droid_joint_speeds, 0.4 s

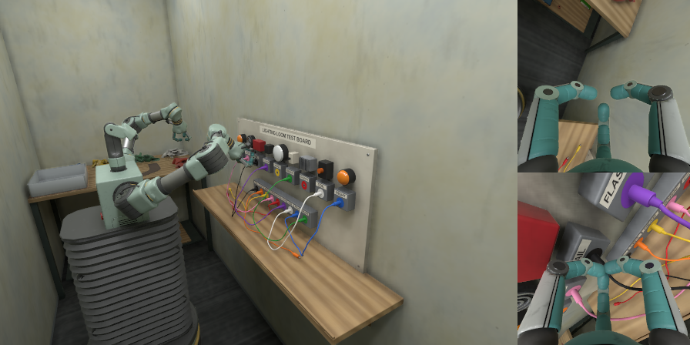R joints 122 32 -96 103 -134 95 44, 607 -131 240, 72 0 -70, -70 0 -72, 1, tips 0 -6 130, 9 4 133, -9 4 133. L joints 156 57 -127 104 -142 136 39, 438 479 284, 29 51 -81, 40 70 58, 23, tips 0 19 133, 16 -10 132, -17 -10 133. Torso joints 215. Base. Camera -4 -1348 640, 45 84 -31, 88 -48 -4

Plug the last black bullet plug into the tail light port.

[0.00, 0.01, 0.00, 0.01, 0.00, 0.00, 0.00, 1.00, 0.000, 0.000, 0.000, 0.002, 0.001, 0.004, -0.001, 0.001, 0.002, 0.00, 0.00, 0.00, 0.00, 0.00, 0.00, 0.00, 0.84, 0.000, 0.000, 0.000, 0.000, 0.000, 0.000, 0.000, 0.000, 0.000, 0.000, 0.000, 0.000, 0.000]
